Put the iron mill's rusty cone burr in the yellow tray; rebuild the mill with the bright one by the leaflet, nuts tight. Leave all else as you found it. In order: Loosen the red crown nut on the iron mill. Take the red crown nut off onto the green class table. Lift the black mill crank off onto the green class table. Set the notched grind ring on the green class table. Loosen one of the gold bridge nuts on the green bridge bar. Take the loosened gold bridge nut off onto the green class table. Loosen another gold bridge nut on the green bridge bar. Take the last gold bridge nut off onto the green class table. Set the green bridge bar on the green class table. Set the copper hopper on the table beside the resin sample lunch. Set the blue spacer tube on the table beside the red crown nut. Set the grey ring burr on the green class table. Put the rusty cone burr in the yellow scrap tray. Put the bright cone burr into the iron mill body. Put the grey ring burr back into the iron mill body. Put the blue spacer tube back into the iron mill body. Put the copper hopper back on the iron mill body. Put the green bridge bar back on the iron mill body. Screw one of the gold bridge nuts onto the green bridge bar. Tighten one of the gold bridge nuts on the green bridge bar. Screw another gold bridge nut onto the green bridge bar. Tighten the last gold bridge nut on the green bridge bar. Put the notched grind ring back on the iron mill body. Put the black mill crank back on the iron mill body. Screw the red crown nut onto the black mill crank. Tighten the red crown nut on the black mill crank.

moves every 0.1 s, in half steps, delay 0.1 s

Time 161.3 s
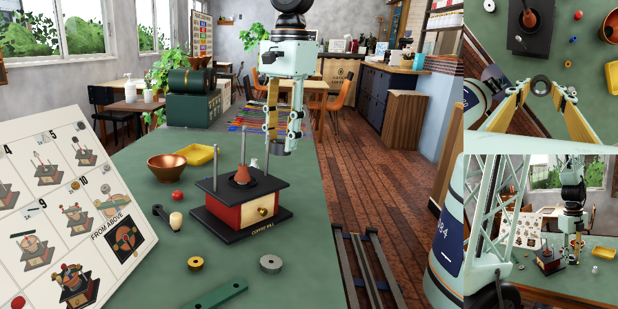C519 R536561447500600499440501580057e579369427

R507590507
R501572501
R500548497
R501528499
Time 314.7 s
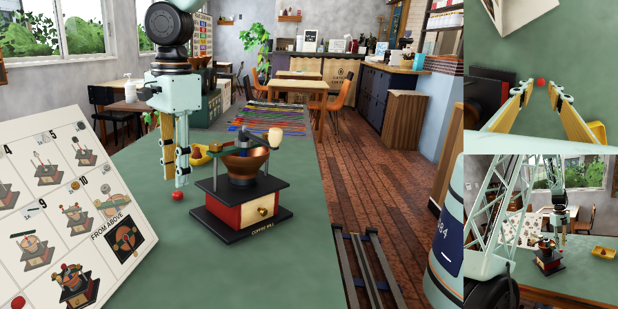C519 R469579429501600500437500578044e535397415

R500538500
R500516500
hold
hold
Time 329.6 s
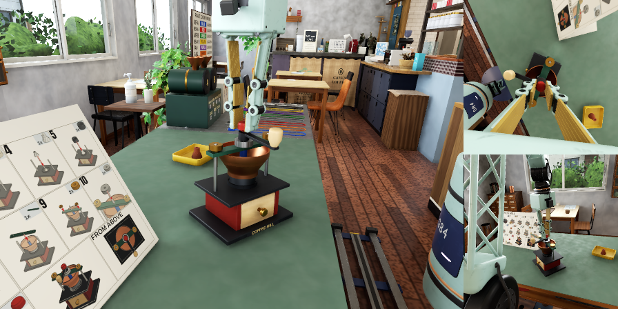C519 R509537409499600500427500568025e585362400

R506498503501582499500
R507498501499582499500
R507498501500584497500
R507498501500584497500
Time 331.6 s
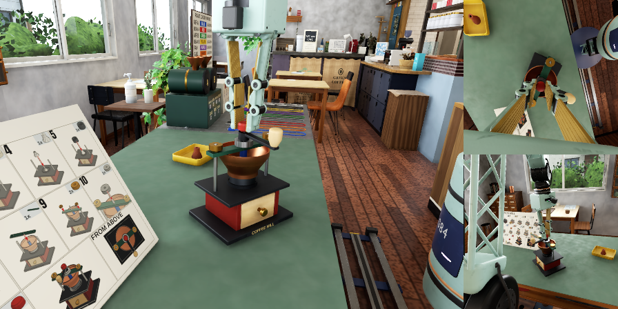C519 R509537409500600501574500433025e585362400

R500498497499582501500
R500498497500584500500
R500498497500576500500
R500498497499546501500
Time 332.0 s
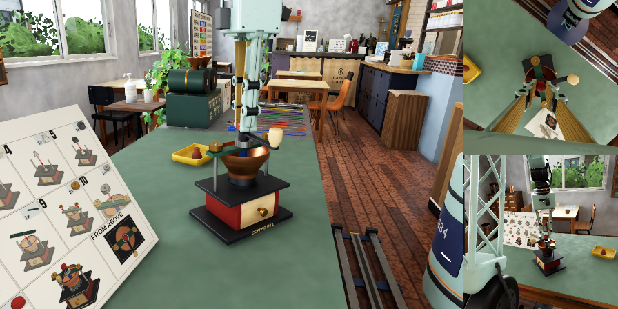C519 R509537409500600501522501402025e585362400

hold
hold
R500498500500500500513
hold
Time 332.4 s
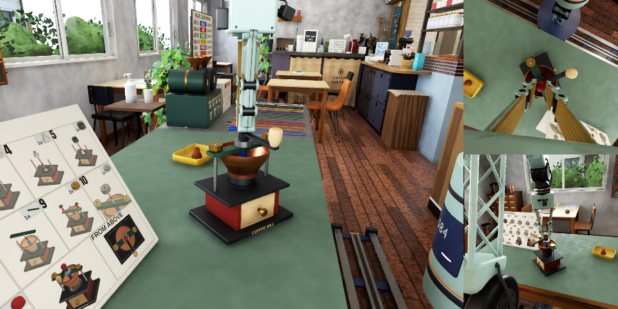C519 R509537409500600500509500400025e585362400

hold
hold
hold
R500500500500478500500
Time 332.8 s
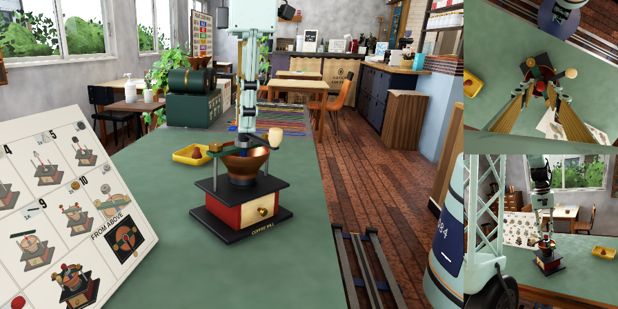C519 R509537409500600500509500400039e585362400

R500500500500444500500
R500500500500424500500
R500500500500418500500
R500500500500418500500
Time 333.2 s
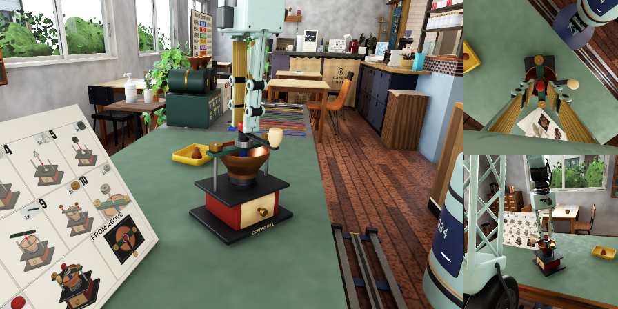C519 R509537409500600500549500413038e585362400

R500500500500418500500
R500500500500418500500
R500500500500418500500
R500500500500418500500
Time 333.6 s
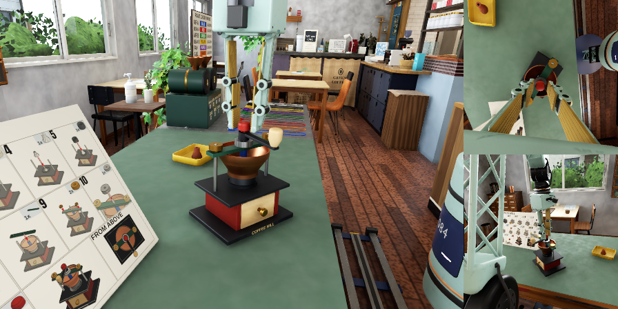C519 R509536409500600500591500459038e585362400

R500502500500418500500
R500500500500418500500
R500500500500418500500
R500500500500418500500
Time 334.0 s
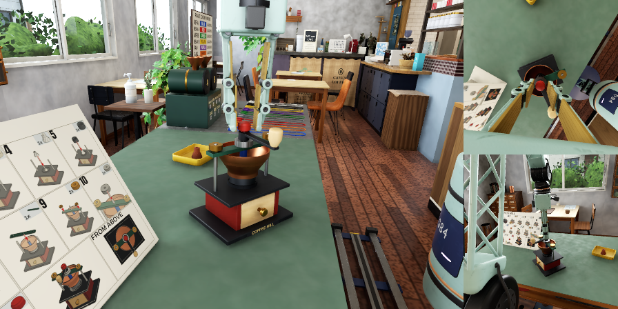C519 R509537409499600500598501520038e585362400

R500500500501418499500
R500500500501418499500
R501500499500418500500
R500500500500418500500
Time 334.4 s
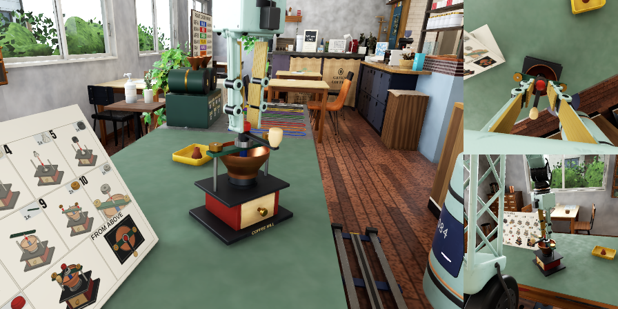C519 R509537409500600500568500573038e585362400

R500500500500418500500
R500500500500418500500
R500500500500418500500
R500500500500420500500
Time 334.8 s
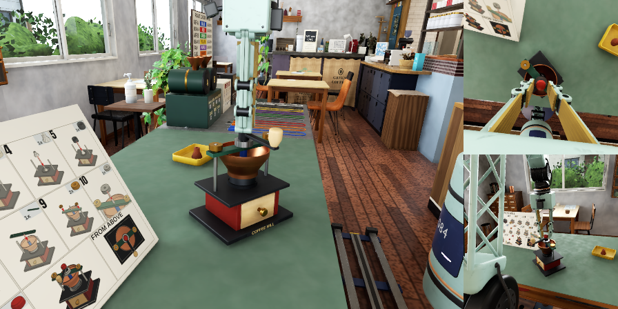C519 R509537409500600500512500599038e585362400

R500500500500420500500
R500500500500418500500
R500500500500418500500
R500500500500418500500
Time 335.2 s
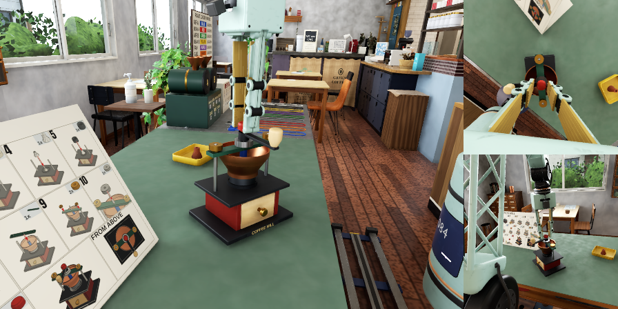C519 R509537409500600500452500588038e585362400

R500500500500418500500
R500500500500418500500
R500500500500418500500
R500500500500418500500
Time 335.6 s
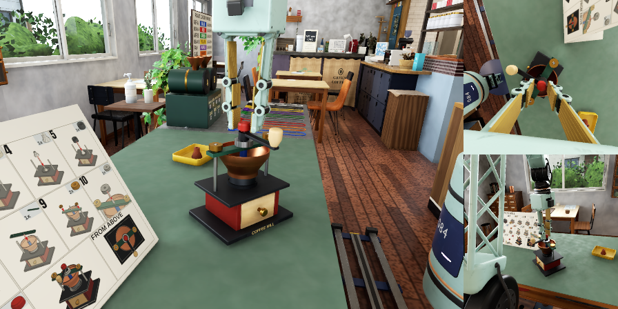C519 R509537409500600500410500543038e585362400

R500500500500420500500
R500500500500418500500
R500500500501418501500
R500500500501418501500
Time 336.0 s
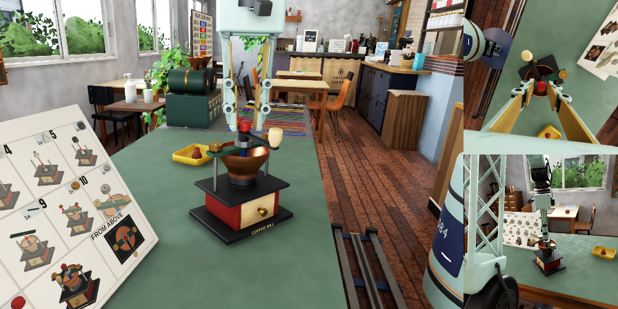C519 R509537409500600500402500482038e585362400

R500500500500418500500
R500500500500418500500
R500500500500434500500
R500500500500466500500
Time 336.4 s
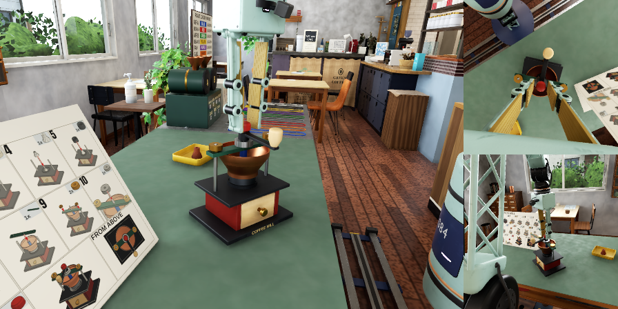C519 R509537409500600500430500429038e585362400

hold
hold
R500500500500502500462
hold
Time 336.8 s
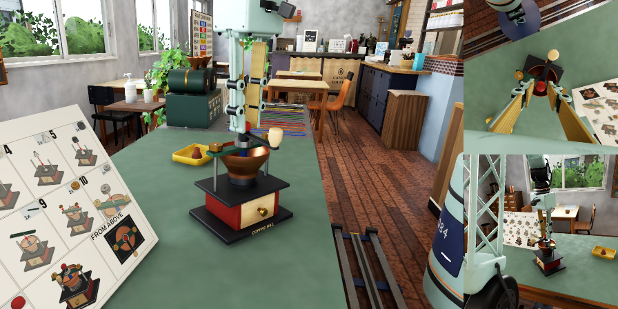C519 R509537409500600500436500423038e585362400

hold
hold
hold
hold
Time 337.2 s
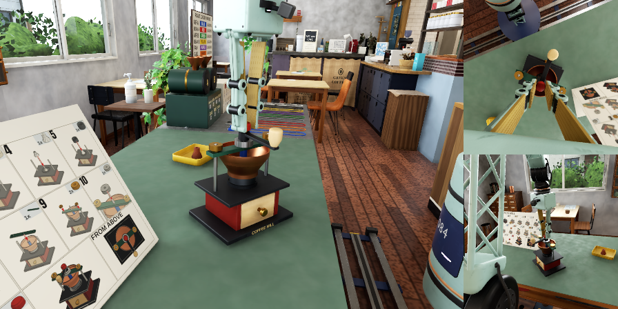C519 R509537409500600500436500423026e585362400

R501500501500516500500
R501500501500548500500
R501500501500572500500
R501500501500582500500
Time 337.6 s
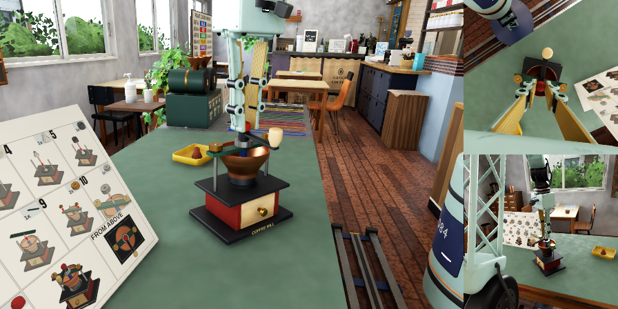C519 R509537409500600500420500440025e585362400

R501500501500584500500
R501500501500584500500
R503500503500584500500
R503500503500584500500
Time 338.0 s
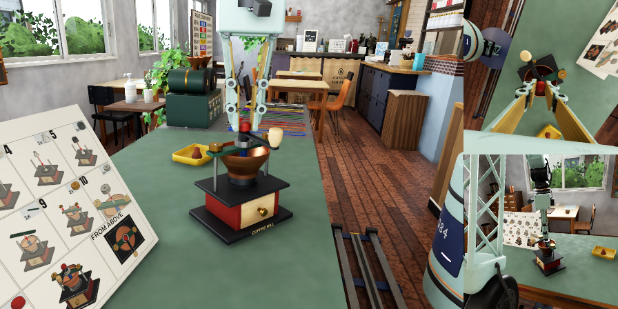C519 R509537409500600500400500499025e585362399

R504500501500584500500
R504500501500582500500
R504500501500582500500
R504500501500584500500
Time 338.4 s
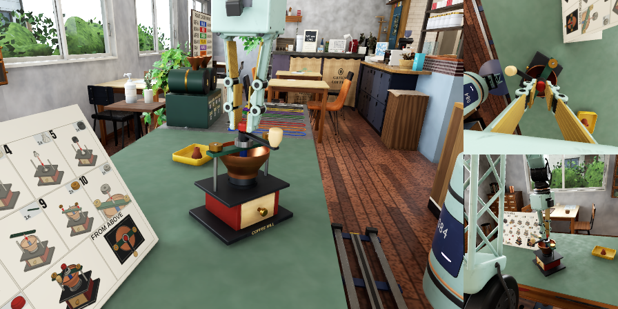C519 R509537409500600500418500557025e585362399

R506500503500584500500
R506500503500584500500
R507500501500582500500
R506500500500584500500
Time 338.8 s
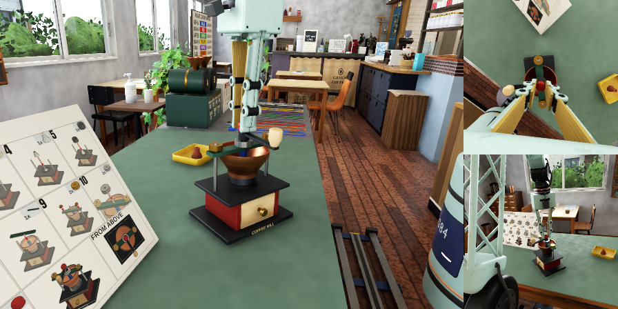C519 R509537409500600500467500594025e585362400

R506500500499584499500
R506500500499584499500
R506500500499584499500
R506500500499582499500
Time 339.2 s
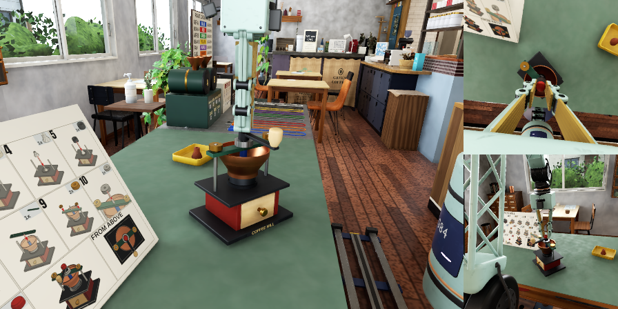C519 R509537409499600500528500596025e585362400

R507500498499584499500
R507500498500584500500
R506500497499582499500
R506500497499584499500
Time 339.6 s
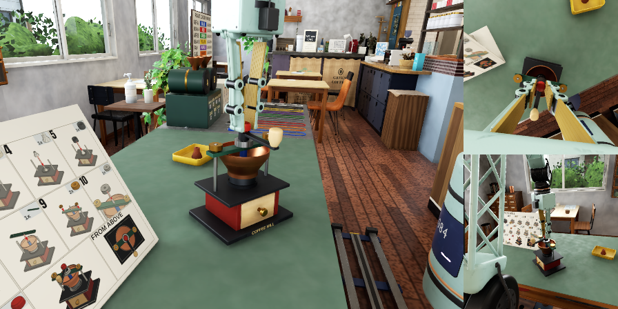C519 R509537409500600501579500561025e585362400

R506500497499584499500
R506500497500584500500
R504500498497582500500
R503500497497582500500
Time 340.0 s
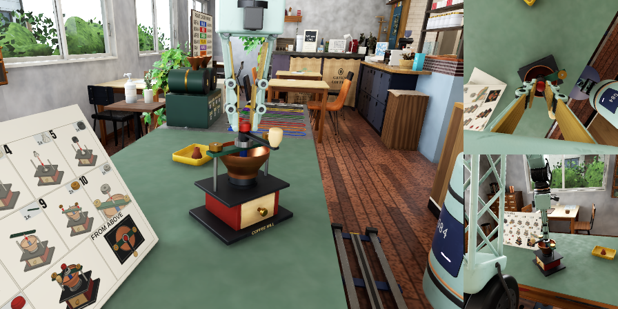C519 R509537409500600501600500503025e585362399

R503500497500584500500
R503500497500584500500
R503500497499584501500
R503500497499582501500
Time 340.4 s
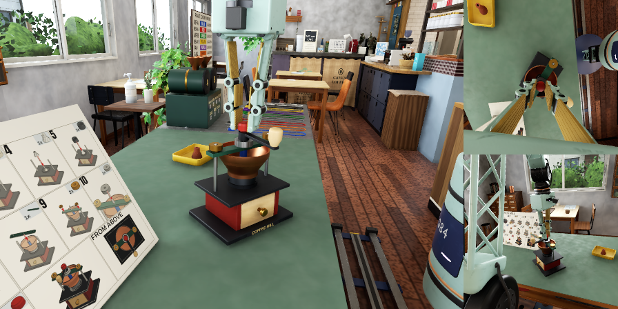C519 R509537409500600500583500444025e585362400

R503500497500582500500
R501500499499584499500
R501500499500584500500
R501498499500574500500
